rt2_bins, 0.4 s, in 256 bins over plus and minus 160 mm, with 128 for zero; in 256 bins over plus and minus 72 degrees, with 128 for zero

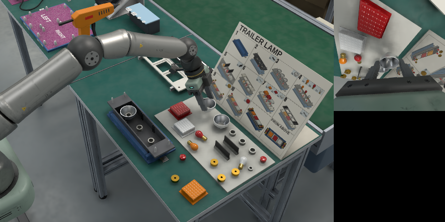R 789 -87 70, 21 -35 -91, 87 50 0, 56. Base. Camera 33 -871 1089, 42 57 -70, 81 -59 1

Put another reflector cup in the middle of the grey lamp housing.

0 72 144 160 128 129 136 133 128 128 128
